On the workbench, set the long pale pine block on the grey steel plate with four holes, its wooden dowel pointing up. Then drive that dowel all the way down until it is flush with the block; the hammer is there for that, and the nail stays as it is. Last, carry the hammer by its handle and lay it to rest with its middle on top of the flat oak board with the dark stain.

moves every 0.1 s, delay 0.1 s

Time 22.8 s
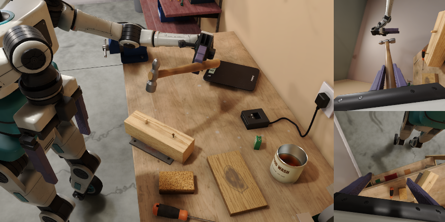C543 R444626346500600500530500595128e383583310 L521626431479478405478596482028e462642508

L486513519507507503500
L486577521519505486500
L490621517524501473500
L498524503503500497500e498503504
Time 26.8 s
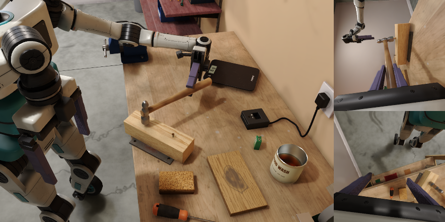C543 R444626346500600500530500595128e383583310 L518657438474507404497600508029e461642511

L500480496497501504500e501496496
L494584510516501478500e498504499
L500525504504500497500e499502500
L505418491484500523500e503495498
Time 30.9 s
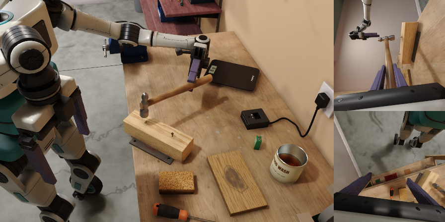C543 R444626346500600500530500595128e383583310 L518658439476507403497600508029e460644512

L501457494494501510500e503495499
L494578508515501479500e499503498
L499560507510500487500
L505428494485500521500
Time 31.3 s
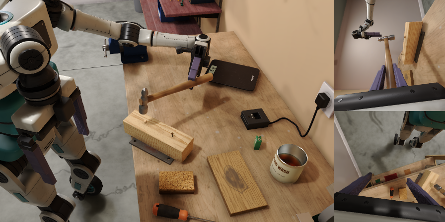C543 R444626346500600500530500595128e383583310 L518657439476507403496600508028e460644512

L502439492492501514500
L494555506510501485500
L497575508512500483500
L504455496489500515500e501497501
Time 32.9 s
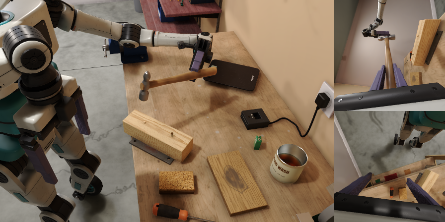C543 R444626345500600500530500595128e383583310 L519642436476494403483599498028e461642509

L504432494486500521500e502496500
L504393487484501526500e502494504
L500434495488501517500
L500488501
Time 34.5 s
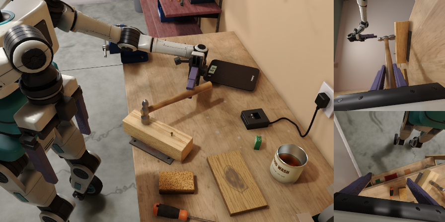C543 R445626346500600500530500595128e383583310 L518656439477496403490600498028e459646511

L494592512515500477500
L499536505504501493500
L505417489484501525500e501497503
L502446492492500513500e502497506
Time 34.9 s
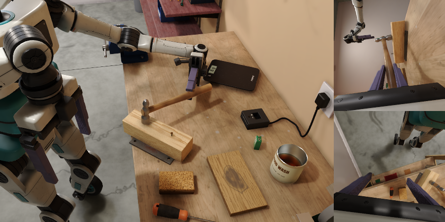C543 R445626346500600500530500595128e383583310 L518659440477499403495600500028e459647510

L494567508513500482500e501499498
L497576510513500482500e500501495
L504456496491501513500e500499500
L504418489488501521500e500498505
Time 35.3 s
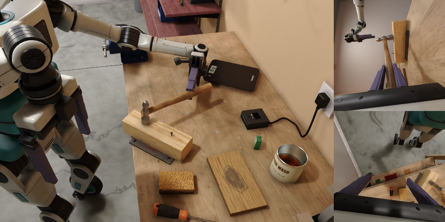C543 R445626346500600500530500595128e383583310 L518662440478500403497600500028e459646510

L498506501501500497500e501498499
L495596512516500476500
L500521504502500497500
L505414488485500526500
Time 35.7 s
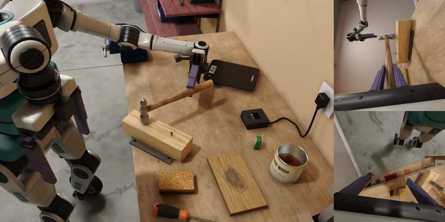C543 R444626346500600500530500595128e383583310 L518661439477502403500600502029e460645510

L502453493494500510500
L495574510514501480500
L497577511
L502457495491500514500e499500506
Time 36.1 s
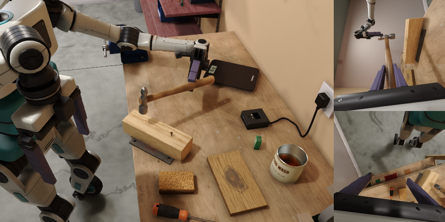C543 R444626346500600500530500595128e383583310 L518658438477501403496600502028e460645509

L505394485483500528500
L503416492485501521500
L500475500494501508500
hold
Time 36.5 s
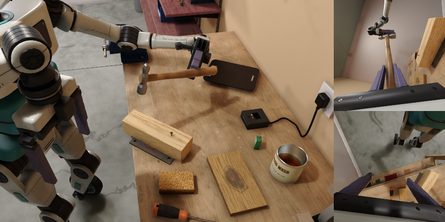C543 R444626346500600500530500595128e383583310 L519634435479481404473595487028e459646511

hold
hold
L501498500498500502500
L501499500
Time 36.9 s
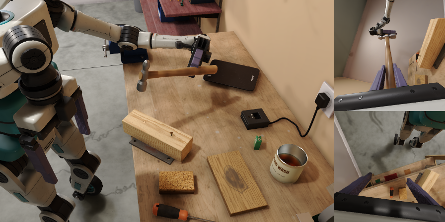C543 R444626346500600500530500595128e383583310 L519633436479481404473595487028e459646511

hold
L500499499500500502500
L500500499503501504500
L500501498507502505500
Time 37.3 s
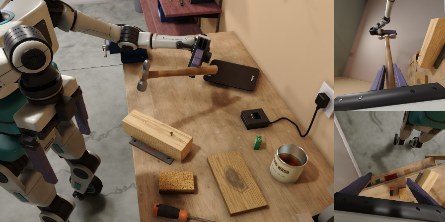C543 R444626346500600500530500595128e383583310 L519633435479481404472595487028e459646511

L501502496511502506500
L503502493514501508500
L505503489515500509500
L506504485515499510500
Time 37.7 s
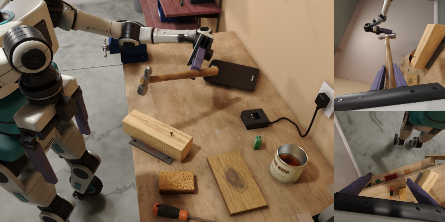C543 R444626346500600500530500595128e383583310 L520635434478497403465594505028e461641512

L507505483514496510500
L508505482514494510500
L509505481513494511500
L510505480512493511500
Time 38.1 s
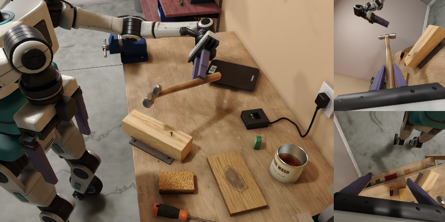C543 R444626346500600500530500595128e383583310 L523638426482519403453585525028e464636512

L510507479512491511500
L510507479511490511500
L510507480510489512500
L510508481509488512500
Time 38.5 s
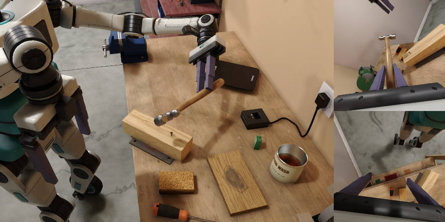C543 R444626346500600500530500595128e383583310 L528641417491536407437570534028e466631508

L509509481508488512500
L509510481507487512500e504490492
L510511482507486511500e504490492
L510512485507486511500e503494489
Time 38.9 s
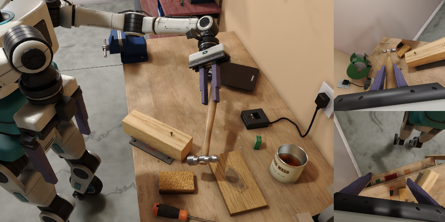C543 R444626346500600500530500595128e383583310 L532645408500548412420553529028e468627503

L509516485508486509500
L506512489505490506500
hold
hold
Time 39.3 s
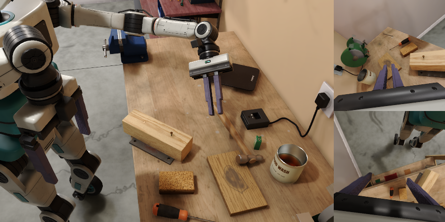C543 R444626346500600500530500596128e383583310 L536650402508557418410539518016e469624499

hold
L500500499
hold
L500500500500500500535
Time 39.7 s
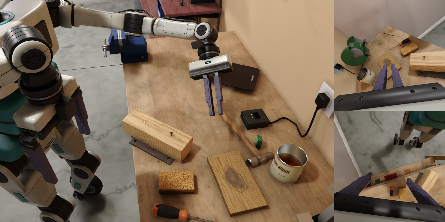C543 R444626346500600500530500595128e383583310 L536651402509557419409538517016e469624499

L502502503500498501500
L505505507499496503500
L508508511498493505500
L512511515497490507500
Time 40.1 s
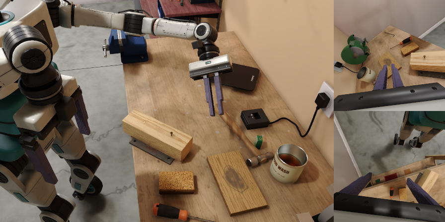C543 R444626346500600500530500595128e383583310 L537652403510557419408537515024e469625499

L514513518497488508500
L516514519496487509500
L517514520495486509500
L517516521495486509500
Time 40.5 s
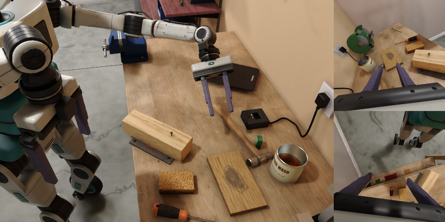C543 R444626346500600500530500595128e383583310 L543657410517555418403526497051e467629504

L517515521495486509500
L516514520494486508500
L515514520494487507500
L514513518494488506500
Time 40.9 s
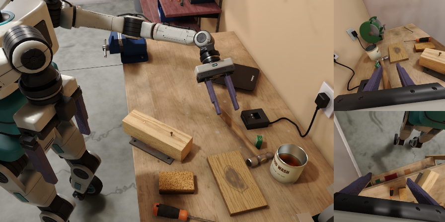C543 R444626346500600500530500595128e383583310 L550664420528551419404511474051e465634509

L512511515495490505500
L509508511496493504500
L506504506498496502500
L502503502
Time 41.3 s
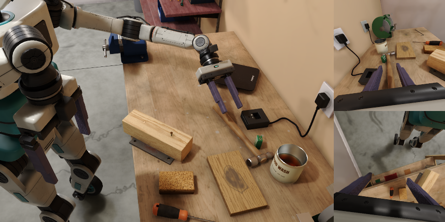C543 R444626346500600500530500595128e383583310 L555668426536547419409501460051e463637512

hold
hold
L500501499
L499508499
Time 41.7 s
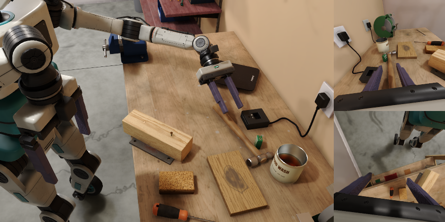C543 R444626346500600500530500595128e383583310 L556669427537547420409500458051e463638512

L498516500
L498523500e497507499
L499526500
L500523501
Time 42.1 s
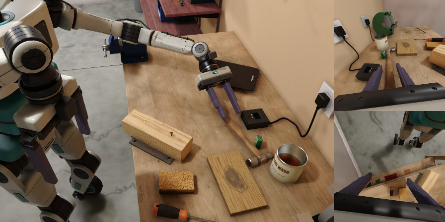C543 R444626346500600500530500595128e383583310 L555677427537547420409500459051e462640511

L500517500500499500495
L500514500
L500511500500500500500
L500505500
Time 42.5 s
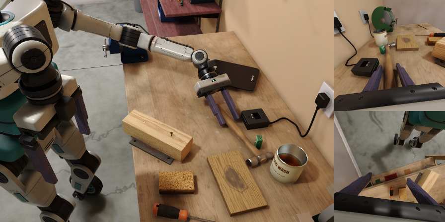C543 R444626346500600500530500595128e383583310 L555685427537547420409500458046e461643509

hold
hold
L500500500500500500470
hold
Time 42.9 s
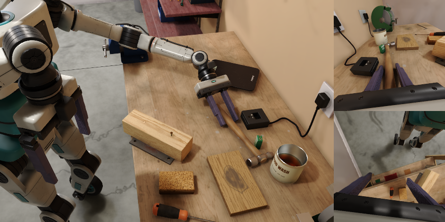C543 R444626346500600500530500595128e383583310 L555685427537547420409500458035e461644508

hold
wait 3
L500496500
L499491500
L499486500
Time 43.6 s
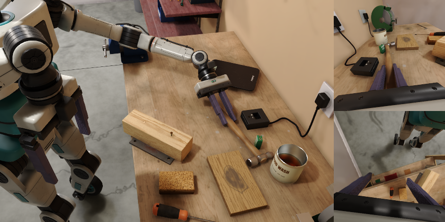C543 R444626346500600500530500595128e383583310 L555685427537548420409500458028e461643508

L499481499
L499476498
L498475498
L499477499496500498500
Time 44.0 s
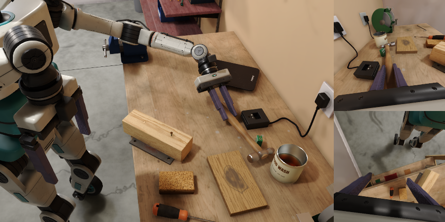C543 R444626346500600500530500595128e383583310 L555677427537549421409500458028e462640511

L499483500
L499490500
hold
hold
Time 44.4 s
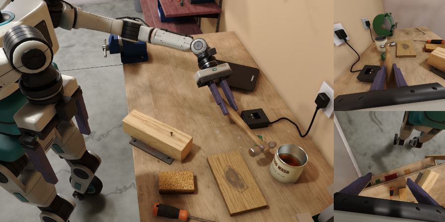C543 R444626346500600500530500595128e383583310 L554672427537547420409500458028e462639514

hold
hold
hold
L500497499
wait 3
L492498496497500499500
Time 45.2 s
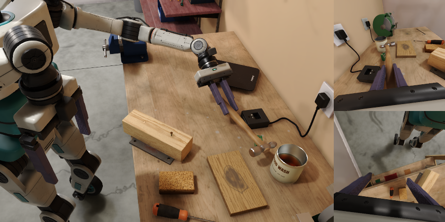C543 R444626346500600500530500595128e383583310 L555672426537547420409500458028e462639513

L483498491
L475499487498501499500
L471498484498503499500
L470498479498504500500e498498509
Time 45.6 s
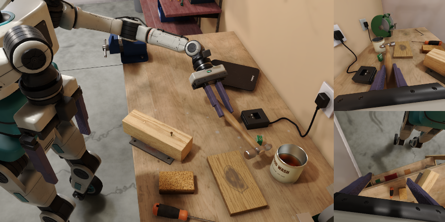C543 R444626346500600500530500595128e383583310 L548672423538547420409500458028e460640518

L474498474498503500500e501496502
L484498468498503499500e504502488
L494500465498503499500e508505475
L502500463497503499500e508505469
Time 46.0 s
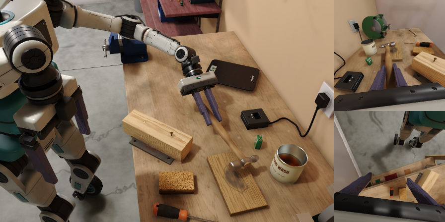C543 R444626346500600500530500595128e383583310 L538672412534547419408500462028e460639518

L506500464497502499500e509503464
L507502465498502499500e506504462
L508504468498502499500e504504461
L505512478e500507471
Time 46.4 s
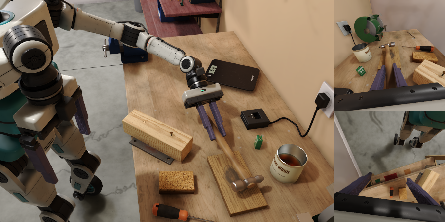C543 R444626346500600500530500595128e383583310 L540673396530547417406500466028e464639502

L503515489e498508483
L501513497e497508492
L499508499e498508496
L499503500e499505500
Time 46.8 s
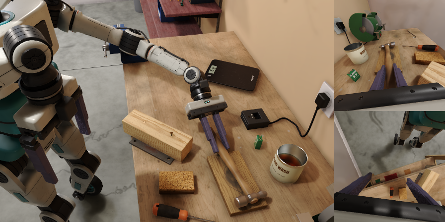C543 R444626346500600500530500596128e383583310 L542679390529547417406500467028e464641493

L499500500e500503501
Le500502500
hold
hold
